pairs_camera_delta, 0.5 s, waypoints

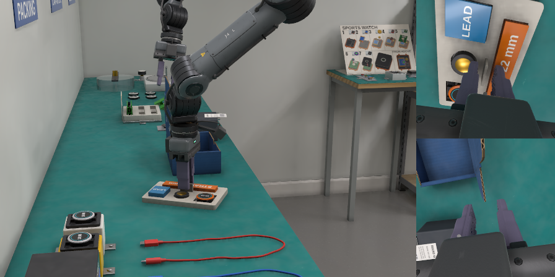R -131 -175 1746, -12 99 -1, -98 -12 -18, 32. L -56 109 1397, 1 96 28, 29 -27 92, 22. Base. Camera 521, -1 -96 -27

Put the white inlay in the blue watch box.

R: position x=+0 y=+0 z=+0 | L: position x=+0 y=+2 z=+0 rotation rx=-0.1 ry=+0.0 rz=+0.1 grip=-22
